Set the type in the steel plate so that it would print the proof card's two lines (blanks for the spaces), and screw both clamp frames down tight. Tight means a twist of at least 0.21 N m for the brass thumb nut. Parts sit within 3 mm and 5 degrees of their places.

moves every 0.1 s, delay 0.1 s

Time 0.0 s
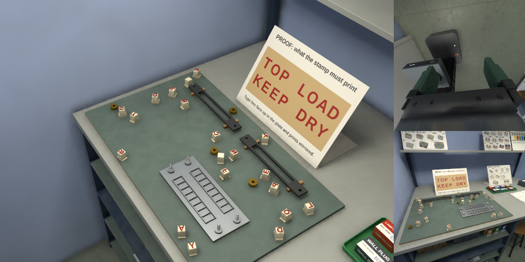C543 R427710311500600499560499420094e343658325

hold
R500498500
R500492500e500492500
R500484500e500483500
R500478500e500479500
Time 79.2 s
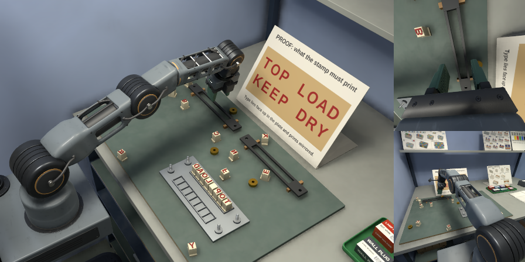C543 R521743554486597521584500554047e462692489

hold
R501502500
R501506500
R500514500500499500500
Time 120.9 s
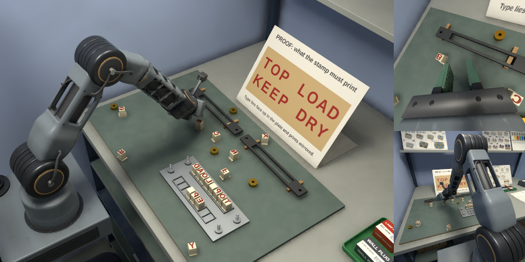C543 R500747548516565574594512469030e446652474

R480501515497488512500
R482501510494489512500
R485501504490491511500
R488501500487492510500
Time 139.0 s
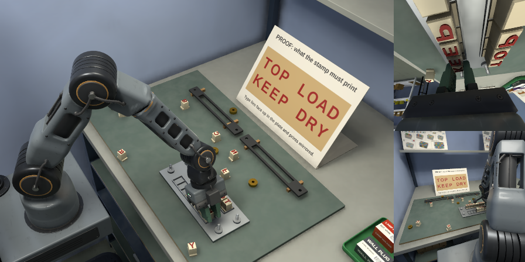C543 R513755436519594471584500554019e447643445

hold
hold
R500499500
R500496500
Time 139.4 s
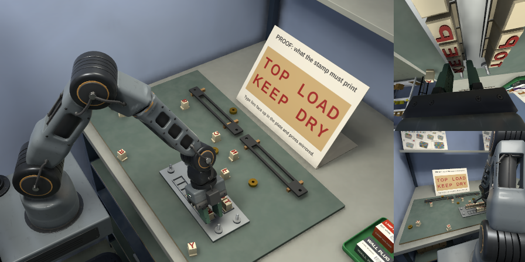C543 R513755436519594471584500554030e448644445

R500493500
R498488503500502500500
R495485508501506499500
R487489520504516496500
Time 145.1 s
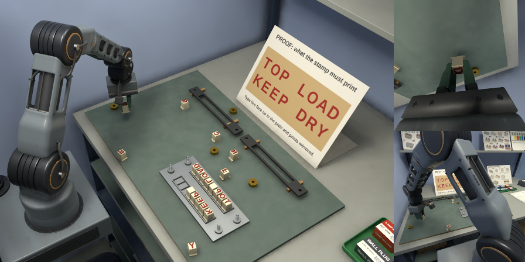C543 R445746542500600501403500474019e420642478

R536499444499494500500
R536501444499493500500
R536501445499493499500
R536500445499494499500
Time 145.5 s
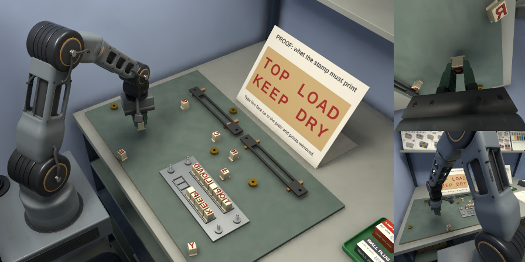C543 R460746518499600500406500465019e424637466

R536500445500494499500
R536501445500493500500
R536501445499493500500
R537500445499493499500
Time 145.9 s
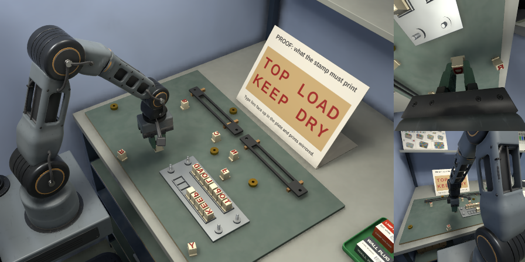C543 R476746493499600501410500456019e428635456

R536500445499494499500
R532500451499495499500
R527501460499495500500
R518501474499496500500
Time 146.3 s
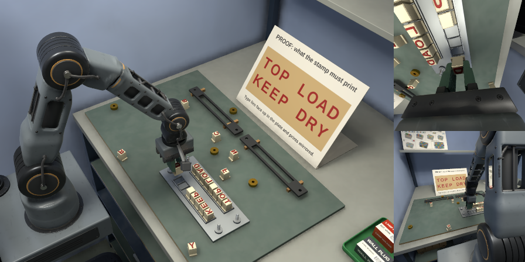C543 R490746470500600500414500448019e433636450

R510500486
R505500495
hold
hold
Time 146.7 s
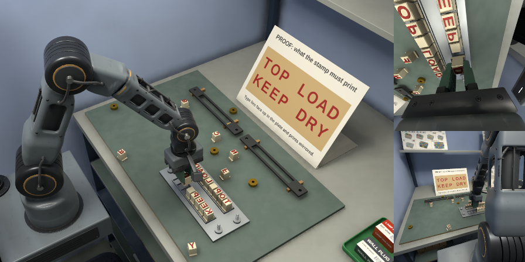C543 R494746465500600500416500446019e434637449

hold
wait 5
R500502500
R500505501
R500511501
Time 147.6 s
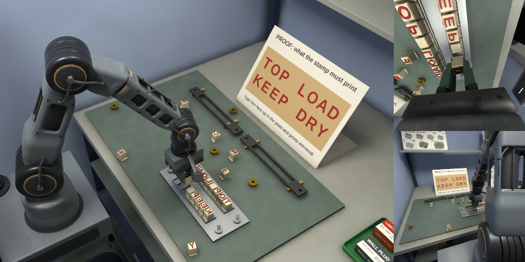C543 R494746465500600500416500446019e435637449

R500516501499500500500
R500516500
R500513500
R500510500
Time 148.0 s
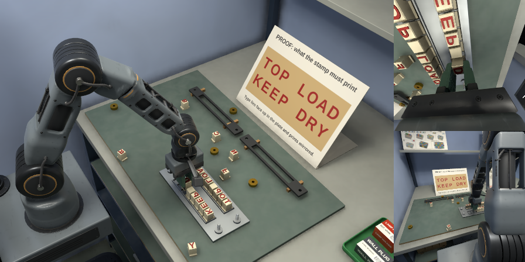C543 R494753465500600499416499446019e440639450

R500507500
R500505500
R500504500
hold
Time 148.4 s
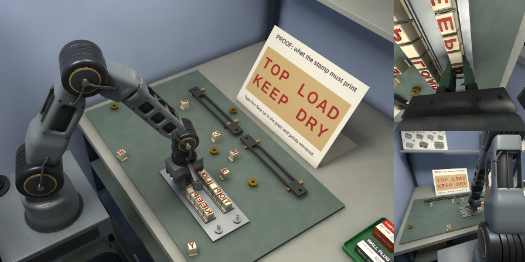C543 R494756465500600499416499446019e442641451

hold
R500500500500500500511
hold
hold
hold
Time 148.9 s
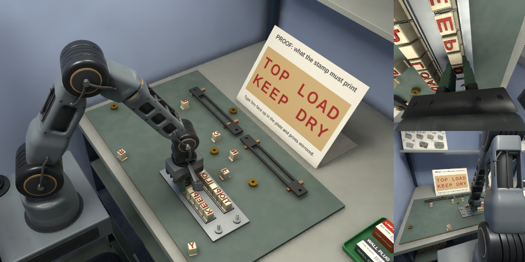C543 R494756465500600499416499446028e442641451

hold
R500497500
R498492502500497500500
R491486506500490500500
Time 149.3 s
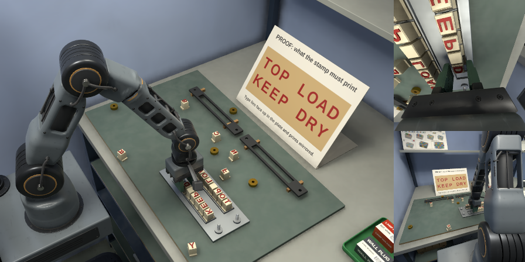C543 R494755466500600499417499444030e440640451

R482483512500483500500
R472487520501472500500
R464494526501463500500
R459498528500458500500
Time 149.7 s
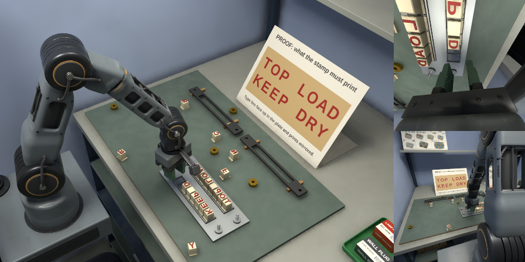C543 R482749474501600500446500416030e430635452

R457500530500456501500
R457500530500455501500
R457500530500455501500
R457500530501455501500
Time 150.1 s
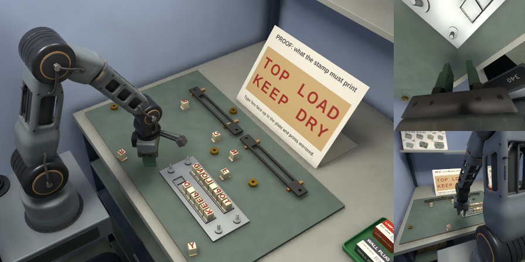C543 R463749488500600499511499401030e421633454

R458501530501456501500
R463501526501462500500
R470500521501469500500
R481500514501480501500
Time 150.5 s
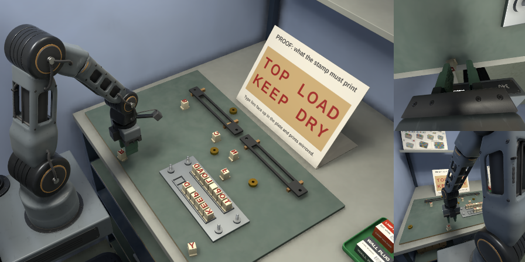C543 R447749499501600500564499423030e415632456

R491500507500491501500
R497500503500497500500
hold
hold
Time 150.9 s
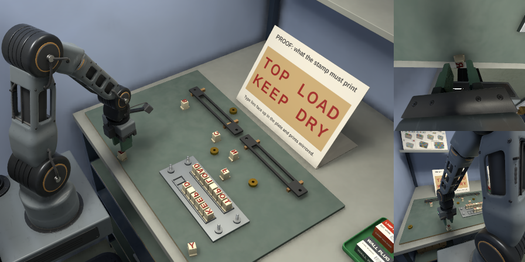C543 R445749501501600500571500429030e415633456

hold
R501502500500500501500
R501504501500499501500
R500508502
R500512502
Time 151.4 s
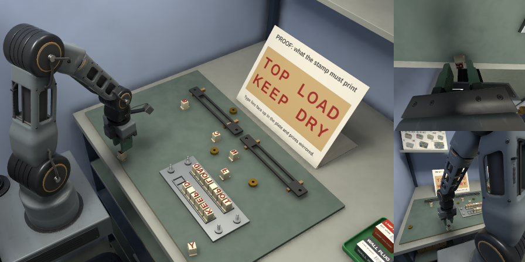C543 R445750501500600500571500430030e416633458

R500516501
R501516500500499500500
R500512500
R500508500
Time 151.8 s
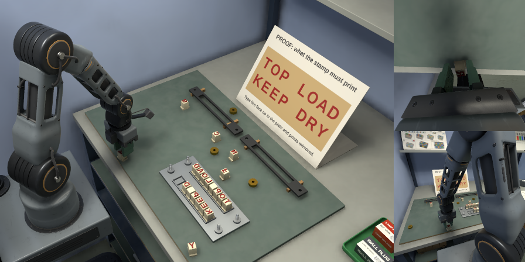C543 R445757502499600500572500430030e420635464

R500504500
hold
hold
R500500500500500500470
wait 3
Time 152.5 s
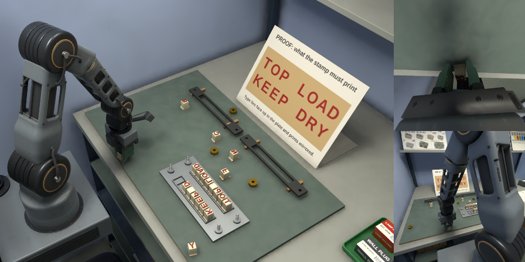C543 R445759502500600500572500430030e420636465

hold
hold
hold
hold
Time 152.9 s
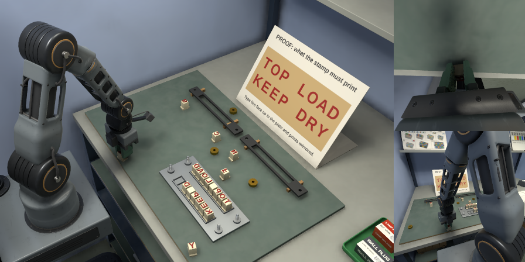C543 R445759502500600500572500430019e420636465

R500496499
R502489498500499500500
R509479494500493500500
R518471489500485500500
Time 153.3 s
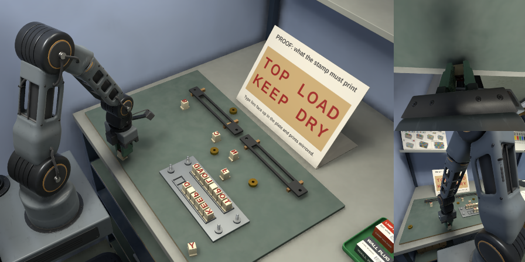C543 R447754501500600500575500434019e418634460

R530475480500475499500
R541485473500466499500
R548494469500460500500
R551499467500458499500
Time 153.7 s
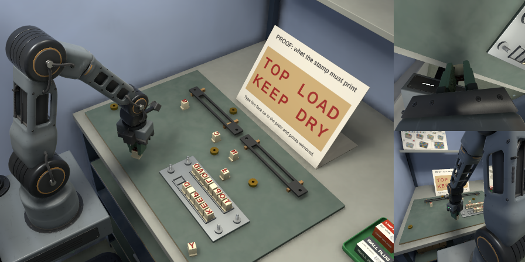C543 R463746489499600501597501476019e419633453

R552500465499457499500
R551500466499458499500
R545501471500463499500
R536501476500470499500
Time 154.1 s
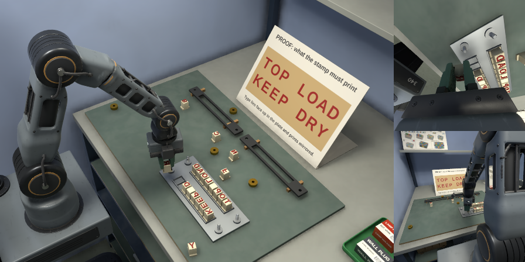C543 R485746475499600501593501537019e429635451

R523501485500481499500
R511501493499490499500
R504500498
hold
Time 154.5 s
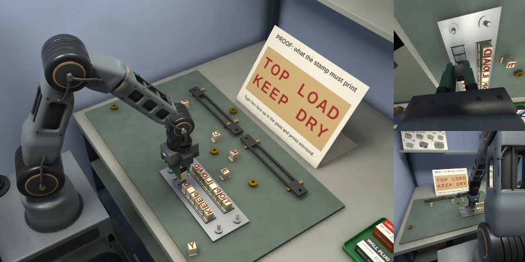C543 R491746470500600500584500554019e433636450

hold
R500501500
hold
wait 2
R499502500
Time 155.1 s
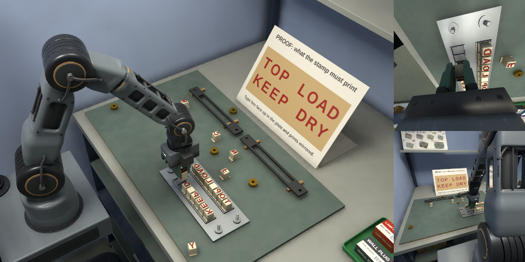C543 R491746470500600500584500554019e433636450

R499505500
R500511500
R500516500
R500516500
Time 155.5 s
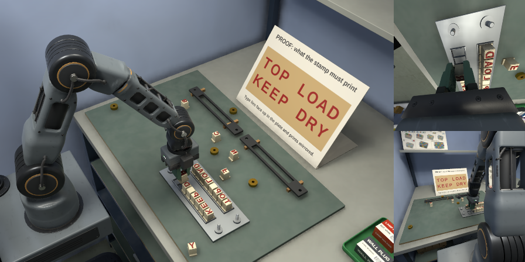C543 R491751470500600500584500554019e436638451

R500513500
R500510500
R500507500
R500505500
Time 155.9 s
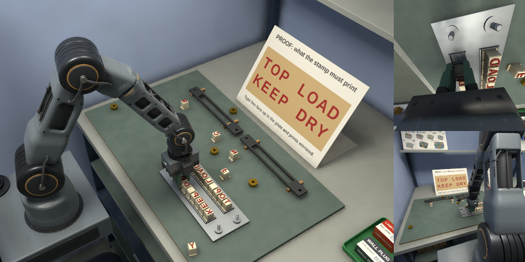C543 R491755470500600500584500554019e439640453

R500504500
R500502500
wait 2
R500501500500500500511
hold
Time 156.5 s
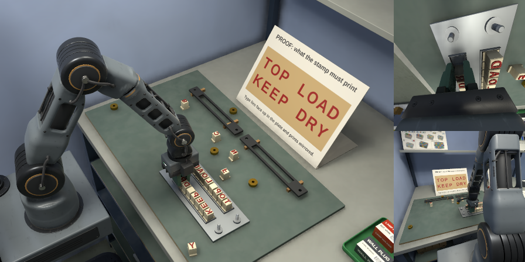C543 R491756470500600499584500554019e440640453

hold
hold
hold
hold
R500498499
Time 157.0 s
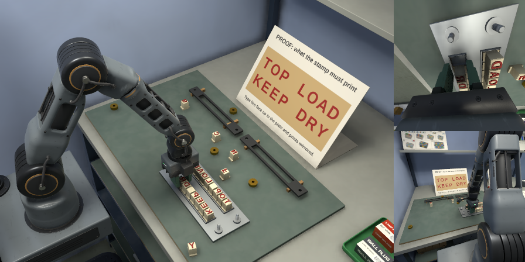C543 R491757470500600499584500554030e440640453

R500494499500501500500
R501488494500507500500
R502482485500515500500
R503483473500525500500
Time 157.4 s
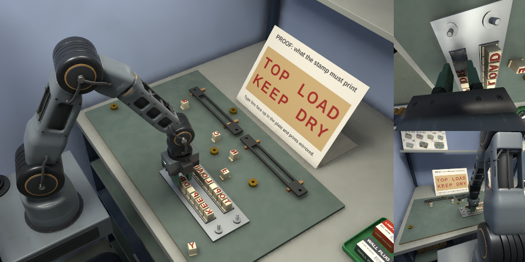C543 R491751467500600499590500544030e437638450

R504490462500536500500
R505496455500543500500
R505499452500546500500
R505500451500547500500
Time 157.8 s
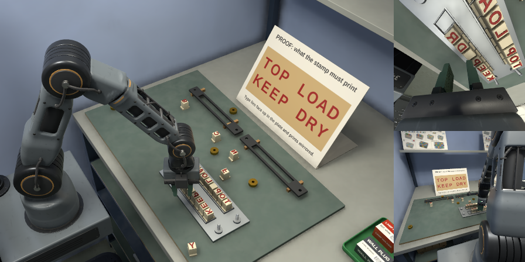C543 R493749448500600500599500483030e435636443

R506501451500547500500
R506501451500547501500
R506500451500547501500
R505500455499543500500
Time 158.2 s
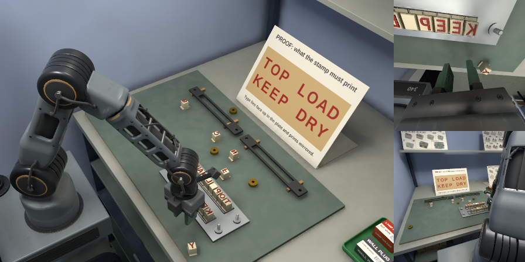C543 R495749426500600501563501422030e437637435

R504500461499537500500
R504501471500528500500
R503501483500516500500
R501500493499507500500
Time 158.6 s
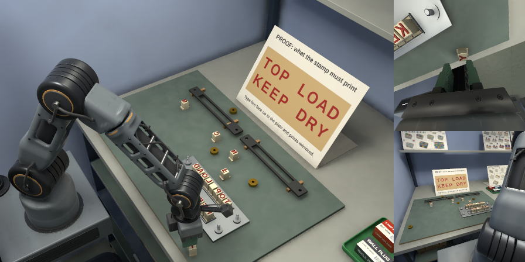C543 R497749413500600501524501403030e438639430

hold
hold
R500501499
R500503498500500500500
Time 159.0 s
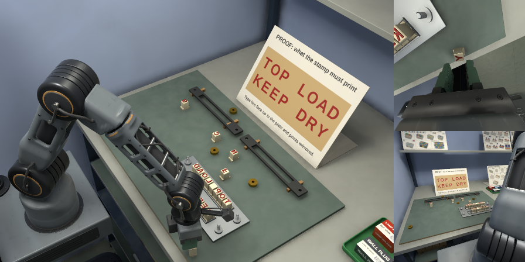C543 R497749413500600500523500403030e438639430

R500509498500501500500
R500513498
R500516499500501500500
R500517500
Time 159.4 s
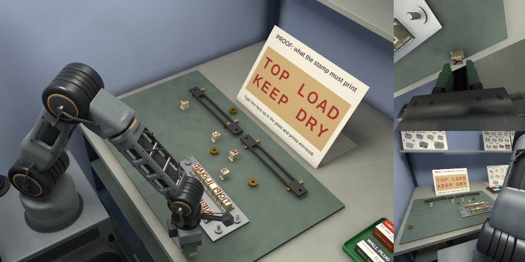C543 R497754412500600500521500402030e442641429

R500513500
R500508500
R500504500
hold
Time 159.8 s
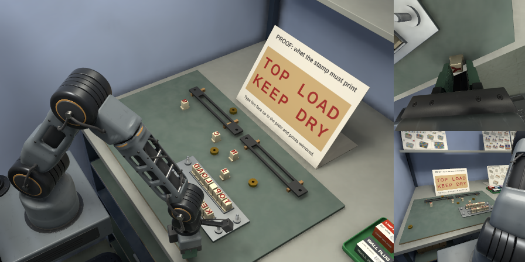C543 R497759412500600500521500402030e445643428

hold
R500499500500500500470
R500500500
hold
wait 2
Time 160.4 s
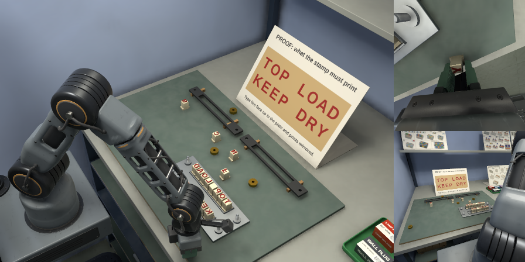C543 R497759412500600500521500402020e445643428

hold
hold
hold
R500494500
R499487503500502500500
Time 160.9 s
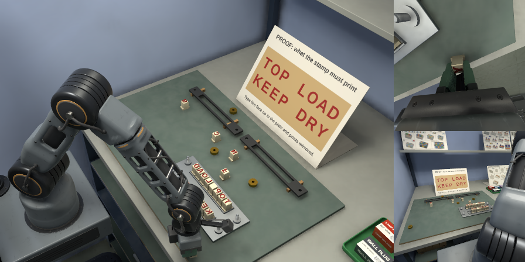C543 R497758412500600500521500402019e444642428

R498476514500508500500
R496470527500514501500
R493476544500523501500
R491487557501531500500
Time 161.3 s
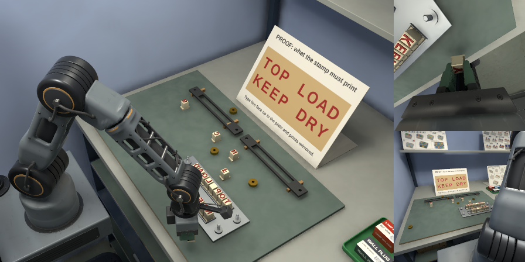C543 R495747424500600499499499400019e435637435

R491495564501535500500
R490499565501537501500
R490501566501537501500
R490501565501536500500
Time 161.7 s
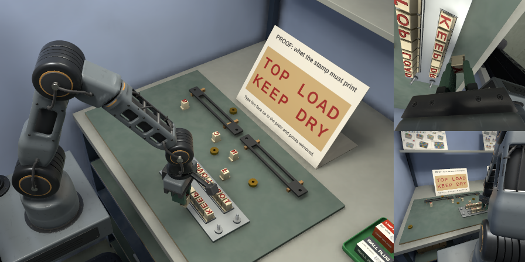C543 R491745452500600499447499415019e431635444

R491500559501533500500
R493500549501528500500
R496500532501518500500
R498501517501509500500
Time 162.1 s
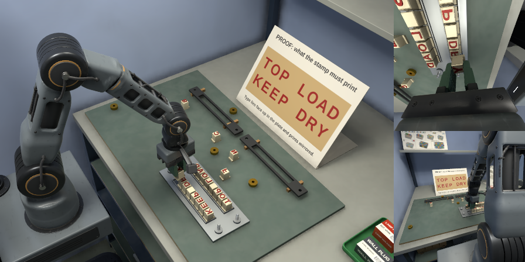C543 R488745473500600500418500443019e431636451

R500501506
R501500502500501500500
hold
R500500500
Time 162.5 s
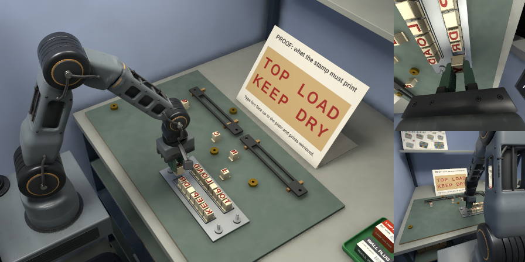C543 R488746475500600500416500446019e431636452

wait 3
R500502500
R500505500
R500511500
R500516500
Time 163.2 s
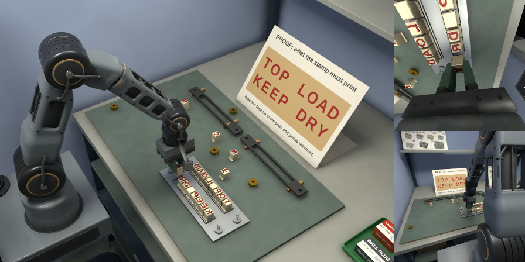C543 R488747475500600500416500446019e433637452

R500517500499500501500
R500514500
R500510500
R500507500
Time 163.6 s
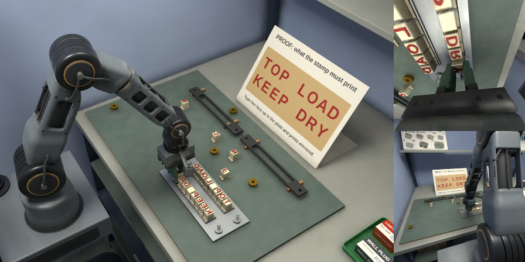C543 R488754475499600499416499446019e437639454

R500505500
R500504500
R500503499
hold
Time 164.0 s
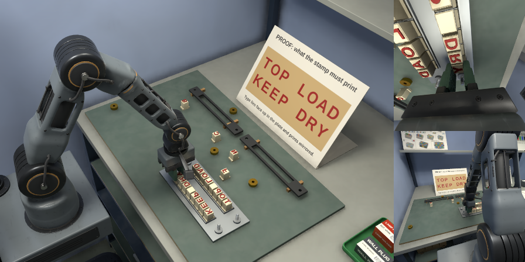C543 R488756475500600499416499446019e438640455

R500502499500500500500
hold
R500502500500500500511
hold
hold
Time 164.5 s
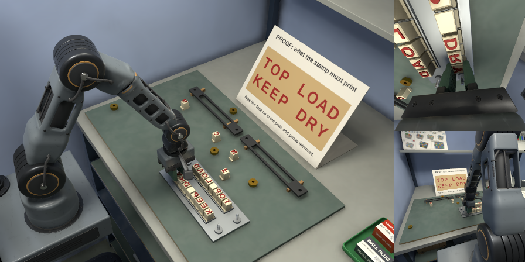C543 R488756475500600499416500446019e438640455

hold
hold
hold
R500498500
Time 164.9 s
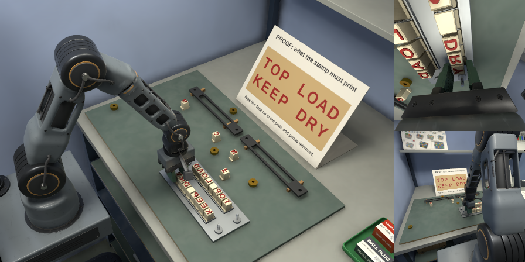C543 R488757475500600499416500446030e439640455

R500494500
R501489500
R502479503500496500500
R504472508500489500500
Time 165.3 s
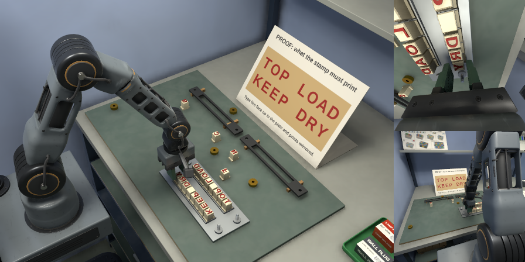C543 R488751476500600499417500444030e435638454

R507478518500478500500
R511488527500468501517
R515496533500461501500
R517499536501456500500
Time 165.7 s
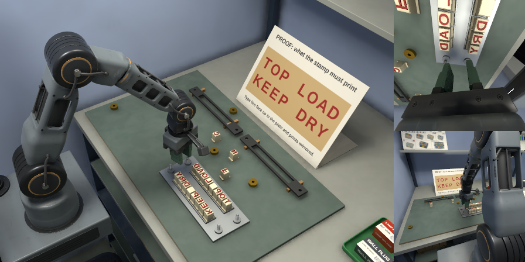C543 R493744487500600499450499413035e436639457

R517500538501454500500
R516500538500454500500
R516500538501453500500
R517500538501453500500
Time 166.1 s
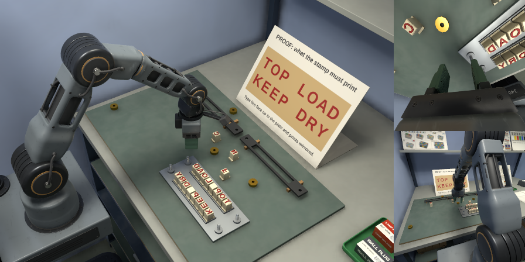C543 R501744503499600499519500402047e442645466

R517500538501454499500
R517500538501454499500
R517500538501453500500
R517500538500454500500
